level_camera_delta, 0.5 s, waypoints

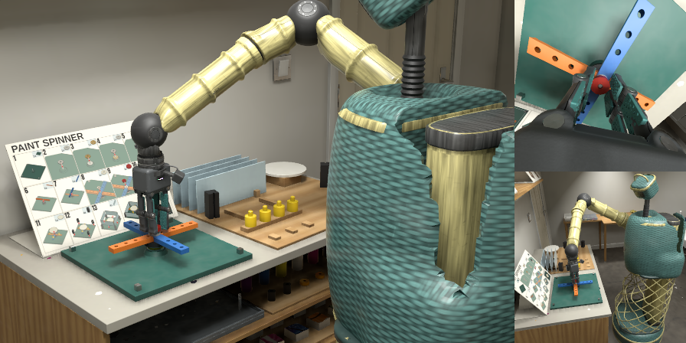R -257 638 1659, 0 100 -1, -59 0 -81, 28. Base. Camera 731, 0 29 96, 100 1 0

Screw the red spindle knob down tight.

R500499499501535500494 B500500500
